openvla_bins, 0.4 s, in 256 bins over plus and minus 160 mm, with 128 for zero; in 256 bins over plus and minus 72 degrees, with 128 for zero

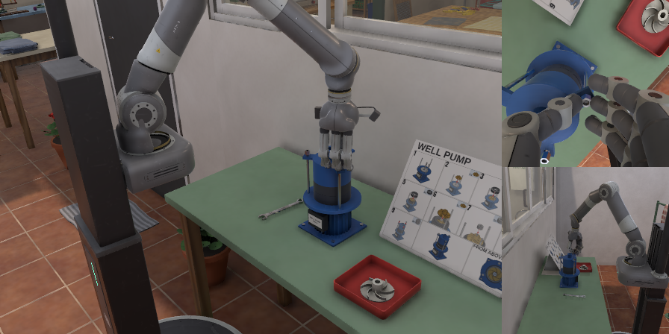R 241 -17 1378, 8 89 45, -37 45 -81, 9, tips 0 -16 175, 30 12 176, 0 16 178, -30 11 176. Camera 891, -8 -89 -45

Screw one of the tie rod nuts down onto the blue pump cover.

128 128 128 135 201 165 0 128 128 128 128 128 128 128 128 128 128 128 128
